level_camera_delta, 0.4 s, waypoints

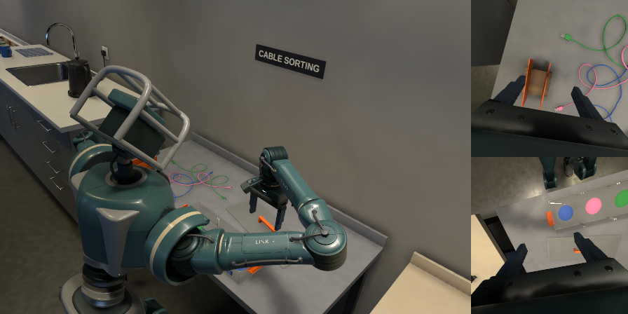R 136 660 839, -1 100 0, -69 -1 73, 93. L -361 798 1494, 13 98 17, 81 0 -59, 91. Base. Camera 917, 3 48 88, 100 -7 0

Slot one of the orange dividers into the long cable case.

R510508495500524519447 L488524489488499509447 B500499500
